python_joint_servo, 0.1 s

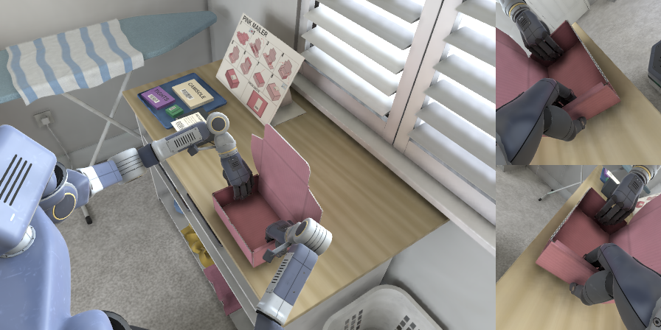R joints 18 60 -49 62 75 -88 -59, 559 -55 793, 0 0 -100, 3 100 0, 4, tips 15 38 124, 21 57 123, 4 57 124, -13 58 122, -28 58 109. L joints 33 63 -50 59 81 -95 -73, 562 189 798, 1 1 -100, 0 100 1, 5, tips 15 -40 122, 20 -59 124, 4 -60 123, -12 -61 123, -27 -61 109. Torso joints 444. Base. Camera 181 -528 1773, 36 59 -72, 85 -52 -1
right.servo_j([0.316, 1.054, -0.847, 1.089, 1.305, -1.529, -1.028])
right.gripper.move(0.004)
right.move_thumb(0.015, 0.038, 0.124)
right.move_index(0.021, 0.057, 0.123)
right.move_middle(0.004, 0.057, 0.124)
right.move_ring(-0.013, 0.058, 0.122)
right.move_little(-0.028, 0.058, 0.109)
left.servo_j([0.569, 1.104, -0.874, 1.023, 1.416, -1.666, -1.282])
left.gripper.move(0.005)
left.move_thumb(0.015, -0.040, 0.122)
left.move_index(0.020, -0.059, 0.124)
left.move_middle(0.004, -0.060, 0.123)
left.move_ring(-0.012, -0.061, 0.123)
left.move_little(-0.027, -0.061, 0.109)
torso.move(0.444)
base.move(0.000, 0.000, 0.000)

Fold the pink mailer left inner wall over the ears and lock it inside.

right.servo_j([0.310, 1.057, -0.848, 1.082, 1.304, -1.526, -1.027])
right.gripper.move(0.000)
right.move_thumb(0.015, 0.054, 0.118)
right.move_index(0.020, 0.048, 0.119)
right.move_middle(0.004, 0.052, 0.121)
right.move_ring(-0.013, 0.056, 0.121)
left.servo_j([0.570, 1.105, -0.873, 1.013, 1.417, -1.665, -1.289])
left.gripper.move(0.000)
left.move_thumb(0.018, -0.055, 0.116)
left.move_index(0.020, -0.049, 0.120)
left.move_middle(0.004, -0.054, 0.121)
left.move_ring(-0.012, -0.060, 0.122)
left.move_little(-0.028, -0.060, 0.109)
base.move(0.004, 0.008, 0.000)
